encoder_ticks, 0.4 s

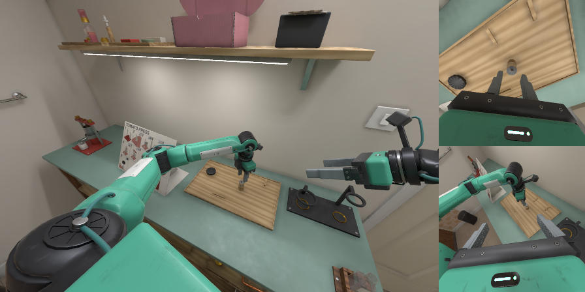R joints 57 24 -30 119 -96 87 12, 510 -16 385, 13 81 -58, 91 -33 -25, 110. L joints 62 41 -63 96 -110 99 17, 611 236 107, 0 0 -100, -52 -86 0, 40. Torso joints 630. Base. Camera 128 50 657, 67 46 -58, 56 -83 0
2692,2319,1708,3406,954,3035,2190,110,2749,2514,1326,3141,791,3170,2246,40,630,0,0,2048

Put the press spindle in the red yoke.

2692,2319,1708,3406,954,3035,2190,110,2721,2510,1311,3124,766,3132,2236,40,630,0,0,2048
